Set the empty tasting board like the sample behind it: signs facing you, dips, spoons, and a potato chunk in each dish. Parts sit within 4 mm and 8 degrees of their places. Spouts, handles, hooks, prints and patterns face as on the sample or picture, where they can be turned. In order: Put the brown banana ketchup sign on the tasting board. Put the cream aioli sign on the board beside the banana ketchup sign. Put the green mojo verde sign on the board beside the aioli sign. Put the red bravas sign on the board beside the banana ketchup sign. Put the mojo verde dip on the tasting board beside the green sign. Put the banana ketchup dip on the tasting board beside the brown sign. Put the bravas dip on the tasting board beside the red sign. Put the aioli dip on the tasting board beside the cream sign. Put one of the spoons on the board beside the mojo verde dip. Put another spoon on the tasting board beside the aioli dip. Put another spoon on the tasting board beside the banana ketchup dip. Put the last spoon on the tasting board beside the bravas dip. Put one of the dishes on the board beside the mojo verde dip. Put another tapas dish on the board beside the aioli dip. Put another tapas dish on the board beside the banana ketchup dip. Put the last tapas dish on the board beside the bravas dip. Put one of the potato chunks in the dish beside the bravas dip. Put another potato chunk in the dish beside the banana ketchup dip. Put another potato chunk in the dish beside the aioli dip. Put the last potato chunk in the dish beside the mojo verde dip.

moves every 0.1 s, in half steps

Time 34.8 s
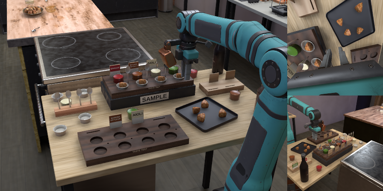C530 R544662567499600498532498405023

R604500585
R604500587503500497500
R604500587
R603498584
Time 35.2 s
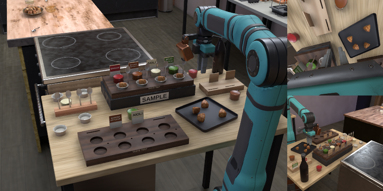C530 R563662583499600499531499405023

R603500584
R603500584503502499500
R602506586
R603512586
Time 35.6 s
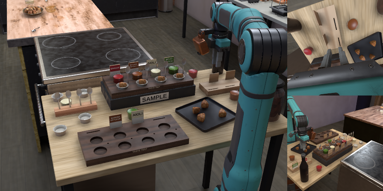C530 R582662599499600499530499405023

R600522582
R588538572
R572552558
R545552537
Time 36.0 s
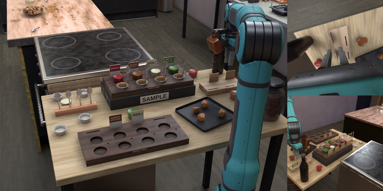C530 R598668612499600499530500405023

R522542517
R505524504
hold
hold
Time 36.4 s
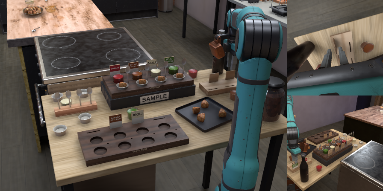C530 R601674615500600500530500405023

hold
R501502498500498500500
R503506497502496501500
R503510497
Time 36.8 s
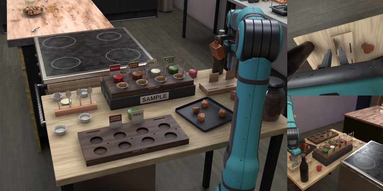C530 R601676615500600500532500405023

R501514496500496500500
R501522498500498500500
R498530499
R499528497
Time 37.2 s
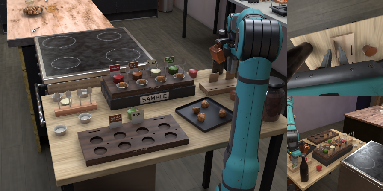C530 R601680615500600500533500406023

R499520497500500500497
R499512497
R501506498500500500497
hold
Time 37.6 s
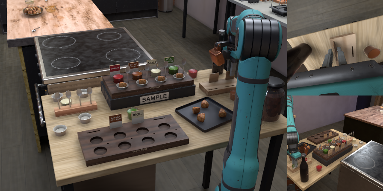C530 R601683615500600500533500406017

R499498497500500500497
hold
R499496497500500500497
hold
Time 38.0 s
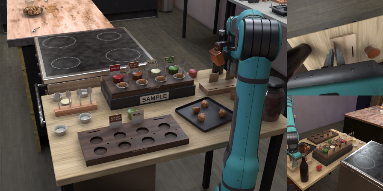C530 R601683615499600500533500406011

R501498498501500498497
R499498497
R499498497500500500497
hold
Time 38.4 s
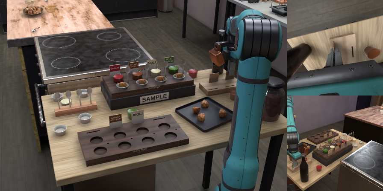C530 R601683615500600500533500406002

hold
hold
hold
R499484497502500501507
R499470497
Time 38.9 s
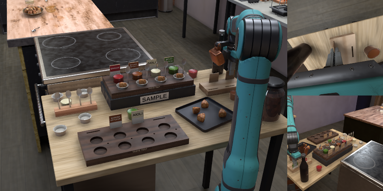C530 R601683615500600500533500406003

R499454497
R499442496
R493428489500504500500
R485420476498510499500
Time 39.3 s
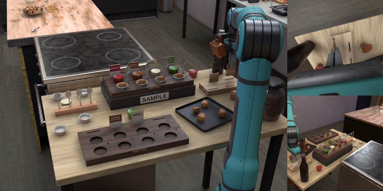C530 R601671614499600500531500405003

R469426460499522497500
R460440447501534498500
R455460444500542500500
R456476448500544500500
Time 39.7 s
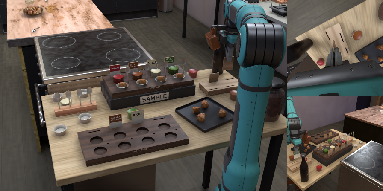C530 R594661605500600500511500401003

R458486456500544500500
R459488459500544500500
R460492458500544502500
R461492459500546500500
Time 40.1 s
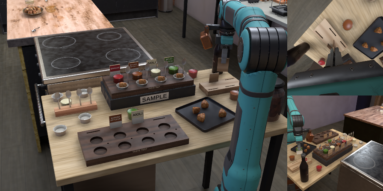C530 R586660598500600500482500402003

R460494459500546500500
R458496460500546500500
R459498460500544500500
R459498460500544500500
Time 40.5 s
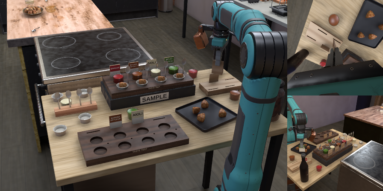C530 R579660591501600500455500411003

R459498459500544500500
R459498459500544500500
R459500460500544500500
R460500460500546500500
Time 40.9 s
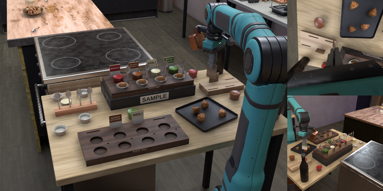C530 R572660584501600499432500427003

R459500462500546500500
R459500462500546500500
R458500459500544500500
R460498460500544500500
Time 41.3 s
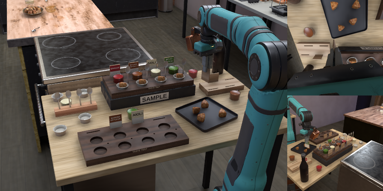C530 R564660577501600499414500450003

R459498460500544500500
R460498460500544500500
R459500460500546500500
R459498460500546500500
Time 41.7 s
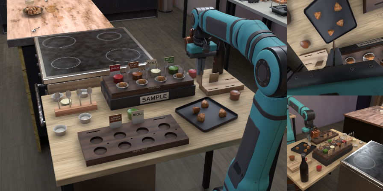C530 R556660570501600499403501476003

R459498461500546500500
R461498459500544500500
R461498461500544500500
R460498460500544500500
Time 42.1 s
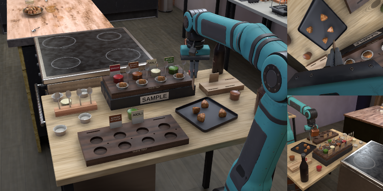C530 R549660563501600499400501505003

R459498461500544500500
R458498459500544500500
R460498462500546500500
R461498462500546500500
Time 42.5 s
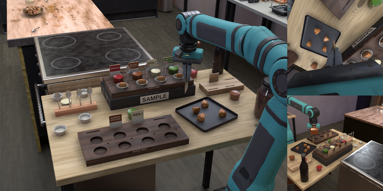C530 R541660556501600499406502533003

R461500462500546500500
R461500460500544500500
R459500460500544500500
R459500461500544500500
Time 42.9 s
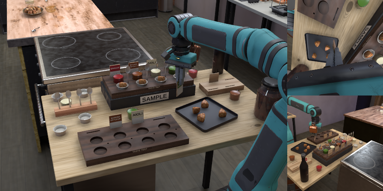C530 R534661549501600499419502558003

R460502462500546500500
R459502461500546500500
R460504461500546500500
R458506460500544500500
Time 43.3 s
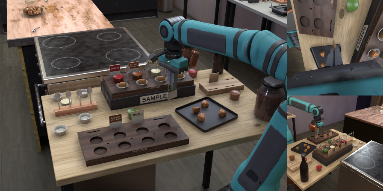C530 R526662542501600499439502579003

R456510456498544499500
R453516452498544499500
R450530451500538500500
R452544453500532500500
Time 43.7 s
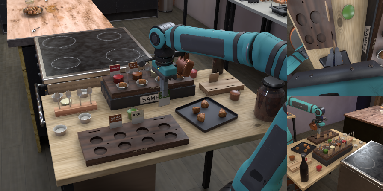C530 R518666534502600498462502592003

R465548465499520502500
R482540480
R494524492
R499508497500500500500
